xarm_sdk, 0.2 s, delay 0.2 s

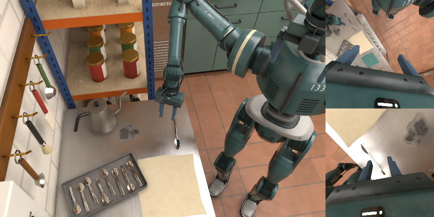R 317 -385 123, 26 8 -96, 29 -96 0, 43. L 288 -17 590, 0 0 -100, 0 100 0, 110. Camera 886 8 1058, -50 -36 -79, -59 81 0
right.set_servo_cartesian([317.0, -385.4, 122.9, -179.8, -15.7, 16.8])
right.set_gripper_position(331)
left.set_servo_cartesian([287.8, -17.1, 590.2, -179.9, 0.0, -180.0])
left.set_gripper_position(850)

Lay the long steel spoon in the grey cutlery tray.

right.set_servo_cartesian([299.1, -352.9, 61.9, -179.3, -19.6, 36.0])
left.set_servo_cartesian([287.8, -17.2, 590.2, -180.0, 0.0, -180.0])
